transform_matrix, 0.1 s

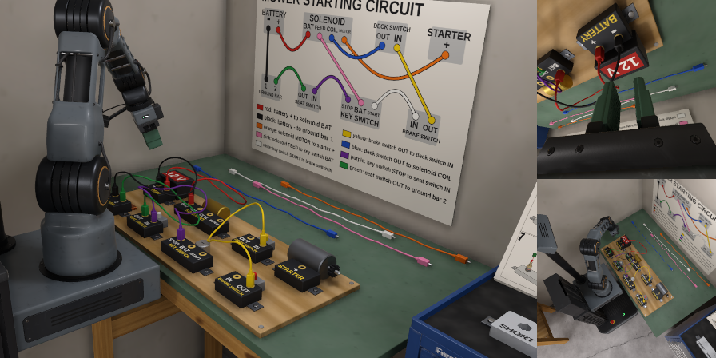R 397 297 1012, 29 -10 -95, 33 94 0, 20. Base. Camera -314 -972 1448, 62 70 -35, 76 -65 4
matrix: -0.896 0.332 0.293 0.397 0.316 0.943 -0.104 0.297 -0.311 -0.001 -0.950 1.012; gripper: 0.020
base: 0.000 0.000 0.000

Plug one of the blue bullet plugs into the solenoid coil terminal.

matrix: -0.852 0.517 0.075 0.430 0.516 0.856 -0.043 0.306 -0.087 0.002 -0.996 1.030; gripper: 0.022
